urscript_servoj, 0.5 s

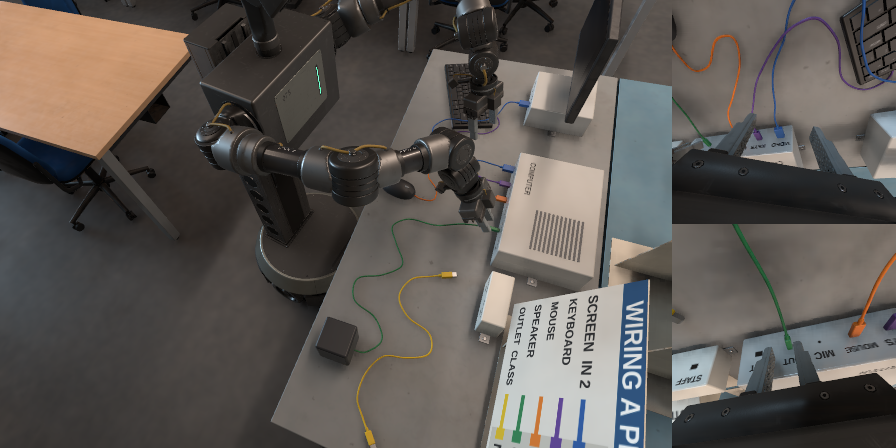R joints 102 2 -109 69 -61 -8 148, 706 -23 925, 49 8 -87, -17 99 0, 27. L joints 117 32 -112 102 -70 9 142, 585 229 992, 24 -7 -97, 30 95 0, 75. Torso joints 666. Base. Camera 735 -666 1868, -34 40 -85, 85 52 -10
servoj([1.7740, 0.0294, -1.9001, 1.1961, -1.0679, -0.1415, 2.5913]) # right
rq_move(192) # right
servoj([2.0465, 0.5621, -1.9468, 1.7744, -1.2160, 0.1656, 2.4844]) # left
rq_move(82) # left
set_torso([0.666])
set_base([0.000, 0.000, 0.0000])

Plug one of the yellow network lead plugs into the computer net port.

servoj([1.8575, 0.3580, -1.9000, 1.5158, -1.0528, 0.0029, 2.3245]) # right
rq_move(178) # right
servoj([2.0460, 0.5627, -1.9469, 1.7753, -1.2157, 0.1647, 2.4846]) # left
set_base([0.000, 0.000, 0.0001])
